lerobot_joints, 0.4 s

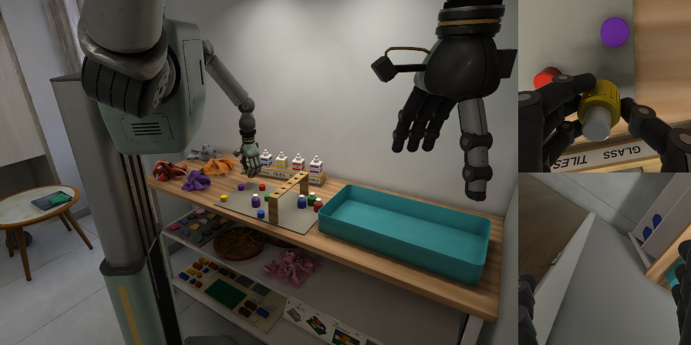R joints -27 141 25 98 -69 42 40, 515 -383 511, 0 0 -100, 0 100 0, 126, tips 0 -75 145, 23 74 147, 0 74 147, -23 74 147. L joints 54 98 -108 104 -36 -7 46, 221 576 82, 0 0 -100, -70 72 0, 30, tips 0 21 144, 23 -17 145, 0 -27 148, -23 -17 145. Torso joints 924. Base. Camera 289 -753 670, -2 91 -41, 100 0 -5
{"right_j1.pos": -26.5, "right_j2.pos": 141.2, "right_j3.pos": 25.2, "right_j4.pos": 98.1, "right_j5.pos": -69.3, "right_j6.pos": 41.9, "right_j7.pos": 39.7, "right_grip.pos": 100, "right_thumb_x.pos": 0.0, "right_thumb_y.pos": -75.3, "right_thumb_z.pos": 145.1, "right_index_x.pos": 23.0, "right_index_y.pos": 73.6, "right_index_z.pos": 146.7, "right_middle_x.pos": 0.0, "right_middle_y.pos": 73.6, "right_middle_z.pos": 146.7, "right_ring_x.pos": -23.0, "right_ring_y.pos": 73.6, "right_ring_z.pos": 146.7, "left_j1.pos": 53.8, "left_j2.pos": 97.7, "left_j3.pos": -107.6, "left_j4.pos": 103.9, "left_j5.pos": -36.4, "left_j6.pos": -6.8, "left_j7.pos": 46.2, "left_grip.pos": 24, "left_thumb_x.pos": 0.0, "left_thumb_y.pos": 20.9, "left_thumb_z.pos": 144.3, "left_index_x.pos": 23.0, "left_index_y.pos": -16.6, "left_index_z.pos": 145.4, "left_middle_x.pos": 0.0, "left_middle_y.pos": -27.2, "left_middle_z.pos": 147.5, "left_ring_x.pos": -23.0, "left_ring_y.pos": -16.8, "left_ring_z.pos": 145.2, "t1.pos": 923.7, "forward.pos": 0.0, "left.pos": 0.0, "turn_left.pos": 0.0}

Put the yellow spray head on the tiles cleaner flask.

{"right_j1.pos": -26.7, "right_j2.pos": 141.3, "right_j3.pos": 25.0, "right_j4.pos": 98.0, "right_j5.pos": -69.0, "right_j6.pos": 41.9, "right_j7.pos": 39.8, "right_grip.pos": 100, "right_thumb_x.pos": 0.0, "right_thumb_y.pos": -75.3, "right_thumb_z.pos": 145.1, "right_index_x.pos": 23.0, "right_index_y.pos": 73.6, "right_index_z.pos": 146.8, "right_middle_x.pos": 0.0, "right_middle_y.pos": 73.6, "right_middle_z.pos": 146.8, "right_ring_x.pos": -23.0, "right_ring_y.pos": 73.6, "right_ring_z.pos": 146.8, "left_j1.pos": 63.4, "left_j2.pos": 103.8, "left_j3.pos": -102.0, "left_j4.pos": 106.7, "left_j5.pos": -51.8, "left_j6.pos": -3.9, "left_j7.pos": 63.1, "left_grip.pos": 13, "left_thumb_x.pos": 0.0, "left_thumb_y.pos": 19.5, "left_thumb_z.pos": 144.3, "left_index_x.pos": 23.0, "left_index_y.pos": -18.5, "left_index_z.pos": 146.0, "left_middle_x.pos": 0.0, "left_middle_y.pos": -19.1, "left_middle_z.pos": 145.5, "left_ring_x.pos": -23.0, "left_ring_y.pos": -20.2, "left_ring_z.pos": 146.3, "t1.pos": 924.8, "forward.pos": 0.0, "left.pos": 0.0, "turn_left.pos": 0.0}
